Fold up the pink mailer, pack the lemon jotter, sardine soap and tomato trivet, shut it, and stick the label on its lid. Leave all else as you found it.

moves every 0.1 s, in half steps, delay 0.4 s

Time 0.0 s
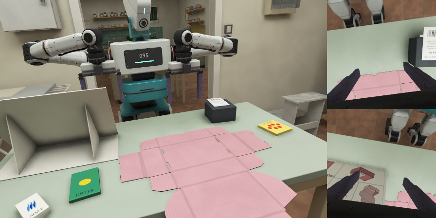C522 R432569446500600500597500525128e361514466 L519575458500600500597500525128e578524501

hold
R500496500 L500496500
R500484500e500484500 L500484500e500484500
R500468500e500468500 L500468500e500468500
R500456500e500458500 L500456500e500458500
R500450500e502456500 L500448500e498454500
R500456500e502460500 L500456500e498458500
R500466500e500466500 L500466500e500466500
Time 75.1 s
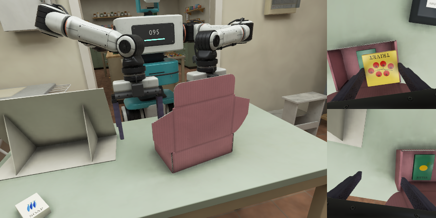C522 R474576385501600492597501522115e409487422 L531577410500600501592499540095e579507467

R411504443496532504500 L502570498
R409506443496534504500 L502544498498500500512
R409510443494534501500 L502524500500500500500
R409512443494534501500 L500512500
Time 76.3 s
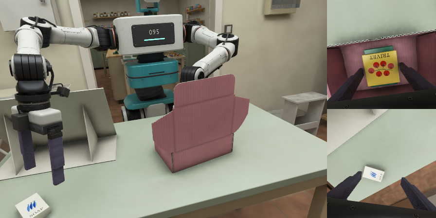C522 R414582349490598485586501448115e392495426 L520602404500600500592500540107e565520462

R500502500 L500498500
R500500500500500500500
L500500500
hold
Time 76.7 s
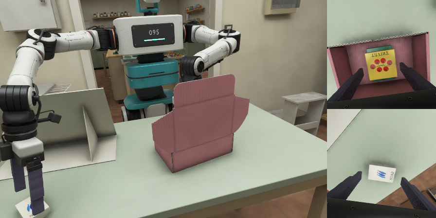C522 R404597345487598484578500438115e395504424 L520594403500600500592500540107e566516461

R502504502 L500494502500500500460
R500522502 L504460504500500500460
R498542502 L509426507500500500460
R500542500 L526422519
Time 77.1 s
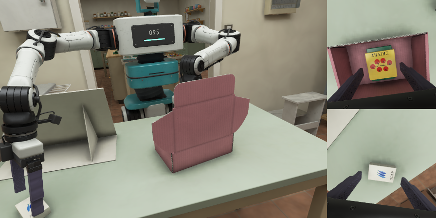C522 R404597345487598484578500438115e395504424 L520594403500600500592500540107e566516461

R500532500500500500461 L545434531500498500460
R500516500 L562452540500486500475
L572468547502472500500
R500492500 L578478550502466500500
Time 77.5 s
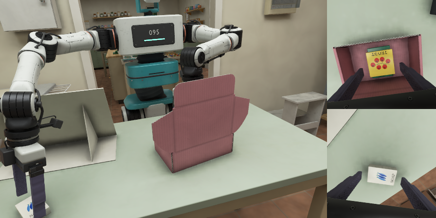C522 R404600345487598484578500438115e396507424 L520588404500600500592500540106e569511462

R500480500 L578480548502466500500
R500458500 L578480548502468500500
R500442500 L572482545502470500500e553482555
R500458502 L545490529502480500500
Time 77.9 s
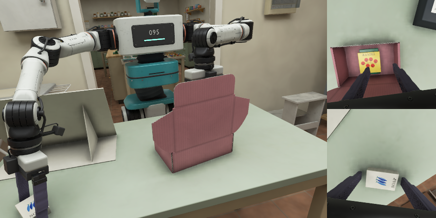C522 R404606345487598484578500438115e397510423 L533574413500600499587500549067e583506469

R500486502 L515496510
hold
hold
hold
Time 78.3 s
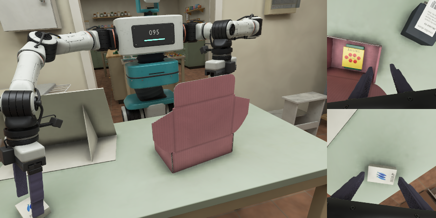C522 R404598345487598484578500438088e395505424 L550570423500600499572501569050e597503482

hold
hold
R500500500500500500535
R500500500
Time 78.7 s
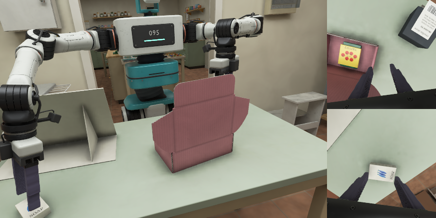C522 R404596345487598484578500438076e394504424 L552570424500600500570500571050e598502483

hold
hold
hold
hold
R500504500
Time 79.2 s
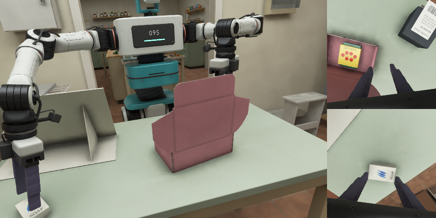C522 R404596345487598484578500438078e394504424 L552570424500600500570500571050e598502483

R500524500
R500544500
R500548498
R500536500
R500520500
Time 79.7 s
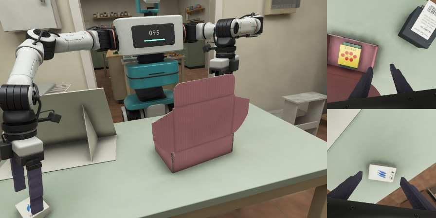C522 R404596345487598484578500438111e394504424 L552570424500600500570500571050e598502483

hold
hold
R500498500500500500465
hold
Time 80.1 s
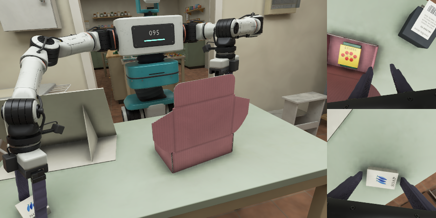C522 R404605345487598484578500438111e397510423 L552570424500600500570500571050e598502483

R500500500
hold
hold
hold
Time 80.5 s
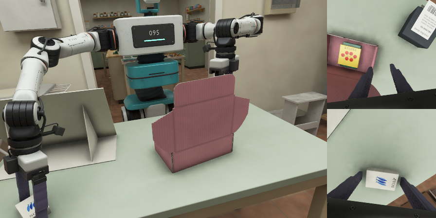C522 R404606345487598484578500438111e397510423 L552570424500600500570500571050e598502483

hold
R500492500
R500482500
R500458500
R500440500
R500456500
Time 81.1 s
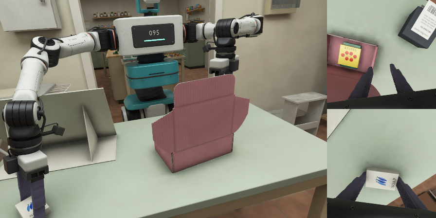C522 R404606345487598484578500438084e397510423 L552570424500600500570500571050e598502483

R500484500
hold
R500500500
R506494503500498500500e502488500 L500496500500498500480
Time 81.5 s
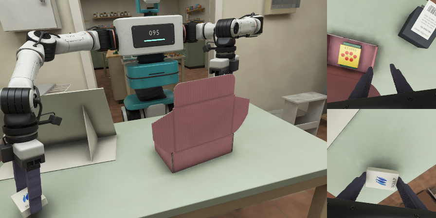C522 R404596345487598484578500438084e394505424 L552570424500600500570500571050e598502483

R529466509500488500500 L502480498500484500500
R557436516500476500500 L505464494500468500500
R572428525500470500500 L505454492500462502500
R578436530500468500500 L505454492500462502500
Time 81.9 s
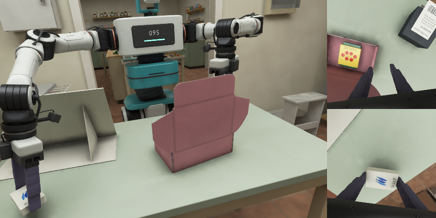C522 R404596345487598484578500438084e394504424 L552569424500600500570500571050e598502483

R585454534500468500500 L509456489500462500500
R591468539502470500500 L511458485500460500500
R592476543502470500500 L514466477500460502500
R594480543500468498500e518476496 L521474472500462502500
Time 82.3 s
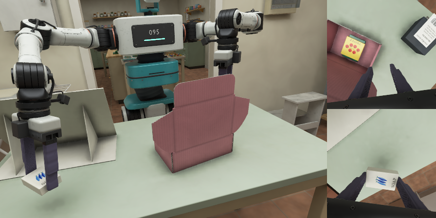C522 R414585349490598482587500450084e391496426 L552563423499600500555500584050e598499483

R596484545500468498500 L523482466500462502500
R594488547502468500500 L526486464500462500500
R592492549502468500500 L526492462500462500500
R591494553500470500500 L526494462500462500500
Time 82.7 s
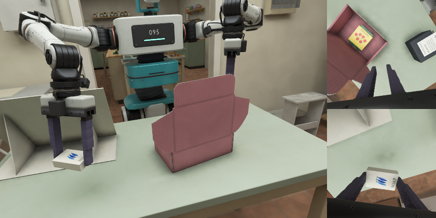C522 R436576358494598479597500475084e392490427 L556553419498600500524501597030e597495482

R589500557500470498500 L526490464500462500500
R589502559502468498500 L522488464498462500500
R587504557502468500500e543492490 L503498468498462500500
R589504555500470500500e549490491 L486510477500464502500
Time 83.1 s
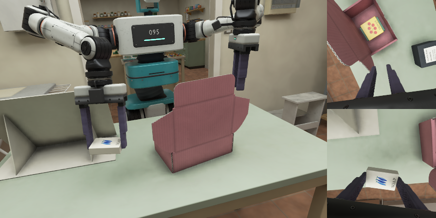C522 R454574367499598479600501496084e398486425 L560551412498600500499500600030e594494479

R591504551500470498500e555496489 L487510487500478500500
R594504549500470498500 L496504496498492500500
R594504547500480500500
R596504545500492500500
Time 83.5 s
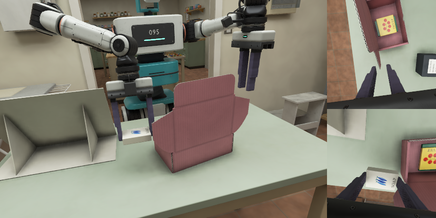C522 R476575382504598480597501523084e406485423 L563549404497600499466500594030e589493476

R596504543
R592508545
R584526540e582514508
R573548533e575526509
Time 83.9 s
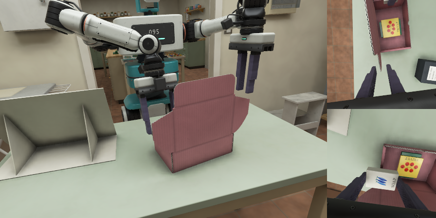C522 R497576392508598481592501539084e420485421 L562550403497600499460500592030e588493474

R544576518e552546503
R518590506e528554499
R502574498e514538499
R498548498500500498513e506526499
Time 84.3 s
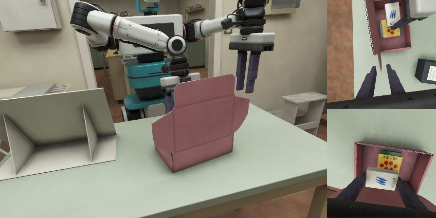C522 R516580402508598481592501539084e439487422 L562550403497600498460500592030e588493474

R500524500
R500512500
R500504500
hold
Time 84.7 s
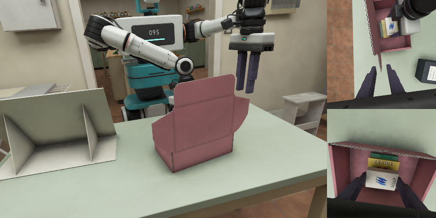C522 R520596403508598481592500539084e447497422 L562551403497600498460500592030e588494474

hold
hold
hold
hold
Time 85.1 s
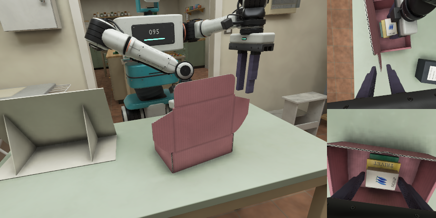C522 R520599403508598481592500539097e448499422 L562550403497600498460500592030e588493474

R500496500
R500488500
R500466500
R498440500500504500460
R490422497502524500460
R480416494508546497460
R463420488510556497460
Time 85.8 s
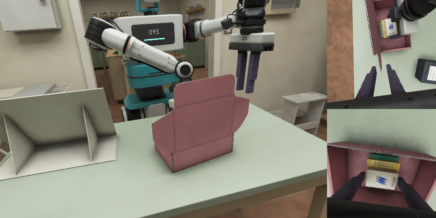C522 R520598403508598481592500539097e447498422 L562550403497600498460500592030e588493474

R447426483510558497466
R441430482510558497500
R439432482510558497500e451460505
R438434476510558497500e453462508
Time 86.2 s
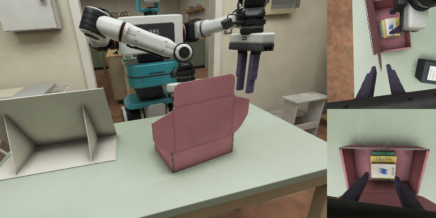C522 R518582403506598482597498522064e444490422 L562550403497600498460500592030e588493474

R441436468510558497500
R446444455510558497500
R454452439510558497500
R463462426510558497500
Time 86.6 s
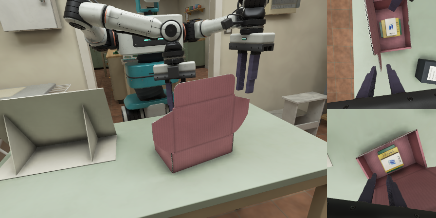C522 R508568399503599487599495484030e433481423 L562550403497600498460500592030e588493474

R472472419508558499500
R489488427508558499500
R504502442508554497500
R507506467504534498500
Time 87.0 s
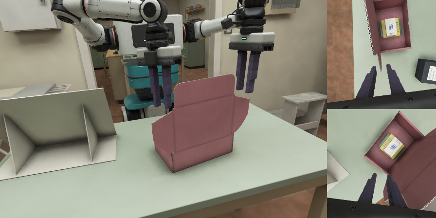C522 R494554389502600495578495438030e425477424 L562550403497600498460500592030e588493474

hold
hold
hold
R498522498 L498522500
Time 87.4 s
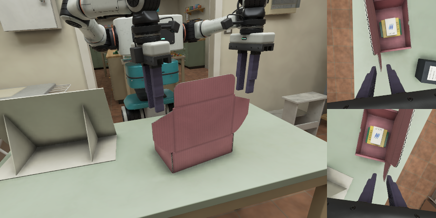C522 R491550375503600501548500413030e433482422 L562550403497600498460500592030e588493474

R498542498 L498544500
R498552498 L500552500
R500546498500500500470 L500546500500500500470
R500528500 L500528500
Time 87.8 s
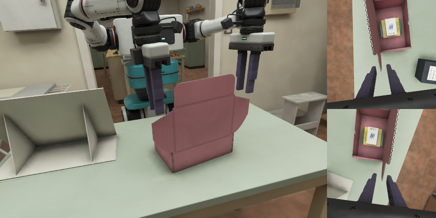C522 R492550372503600502540500408030e435482422 L562550403497600498460500592030e588493474

R500508500 L500510500
hold
R500500500
hold
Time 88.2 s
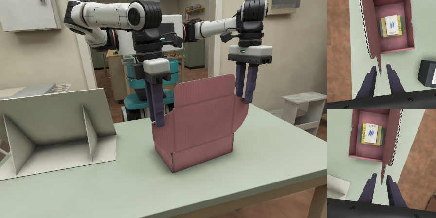C522 R491560372503600502540500408030e434487421 L562560403497600499460500592030e589498475

R500500502500504500500 L500500502500494500500
R497500514500534502500e492482503 L493500511502466498500
R494500525499568506500 L486500523505434494500
R497500534499584508500 L477500526507416493500
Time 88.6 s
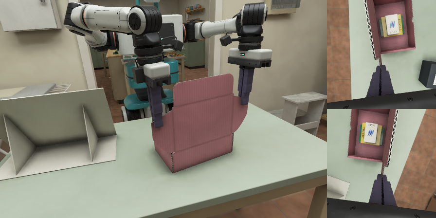C522 R491561372503600501540500408002e434487421 L562562403497600498460500592002e589499475

R502500536501590510500 L472500523507410495500
R509500535503594510500 L466500519508406497500
R515500536505596509500 L463500512508404497500
R521502532505596509500e535488509 L461500506510404499500
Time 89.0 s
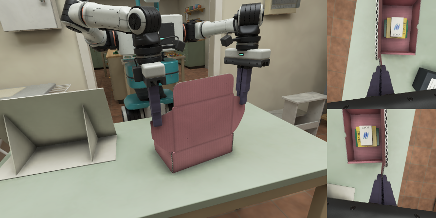C522 R491561374502600500515500401002e432484422 L561562405499600499438500578002e590498475

R525502529507596507500e539492510 L460500500510406501500
R526502523507590507500 L462502494510412501500e472492481
R523504516506576505500 L466504495506424501500e481492488
R508512519492546495500e476488500 L475510506492454497500e513498507
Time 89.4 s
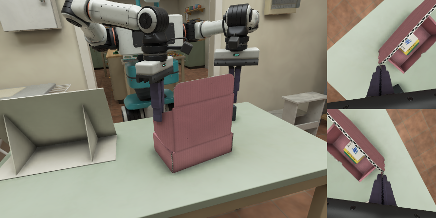C522 R492561382497600502448500415002e434480423 L554561409501600503402500519002e588497474

R492518525477518490500e432470499 L482516522477484492500
R483526530467504485500e417462506 L483524532467498487500
R481530530463500484500e423470509 L485530533463500484500
R481536530461500484500e435484508 L485536533461500484500
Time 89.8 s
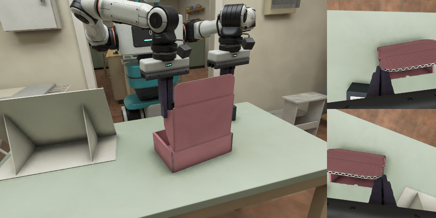C522 R498561387497600508407500464002e441478425 L547561408497600507411500455002e583496470

R483540529460500482500e457490508 L487540531459502484500
R486542525460500482500e483494504 L489544529461502484500
R488542523463500484500e501510494 L492544525463500484500
R490542521467500487500e502540480 L492542521465500487500
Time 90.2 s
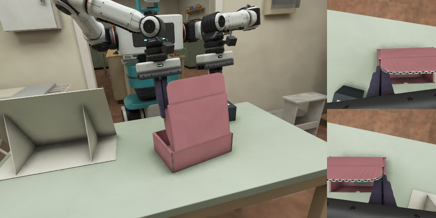C522 R496565393508598483404503471002e425470426 L543565414508598482414497449002e592495478

R492538517471502487500e495568469 L494538518471500489514
R497522512483502490500 L497526510482500494500
R500508504 L498512504
R500502500502500500500
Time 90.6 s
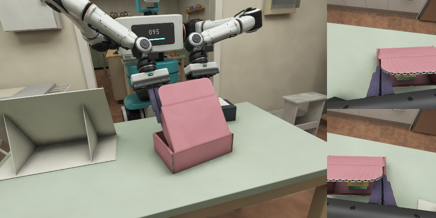C522 R493573399522585453405506468002e419469427 L541573420520585452413493451002e595498480

L500504502
hold
L498498500500500500500
L490474519
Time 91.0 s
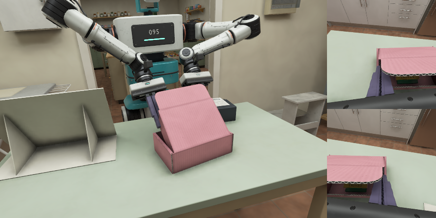C522 R492578402527575440406509468002e419480423 L540578422526574438412491453002e592503477

L484444545
L513450552
L556480544502500502519
L556494526508502525500e584488613
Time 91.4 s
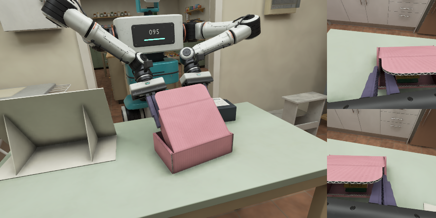C522 R492578402527575440406509468002e419479423 L540578423525576440412491453016e592503477

L525488510513506553500e590492651
L506480503517508570500e575504664
L502478500517508576500e550514651
L500476498515508578500e526526621
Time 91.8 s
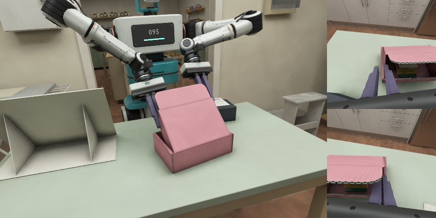C522 R492578401528575440406509467002e419479423 L543569432524576439412491453016e599499484

L498476496515508576500e514540586
R500502500 L497478494515506574500e503548551
L495480493515506574500e499556526
L492480495515508574500
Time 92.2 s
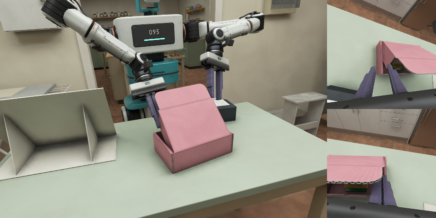C522 R492578402527575440406509468002e418479423 L547567434490584447420462454035e614500517

L488480495515510576500
L485478492515508578500
L485478492516508580500
L485480492516508580500
